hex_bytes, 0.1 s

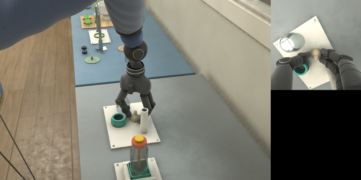R 0 669 860, 0 100 0, 93 0 -37, 27, tips 0 -27 177, 15 23 178, -15 22 178. Camera 699, 0 55 84, 100 0 0

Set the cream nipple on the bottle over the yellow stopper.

800800800800800800EF18008257F38007E67FF8007E7801
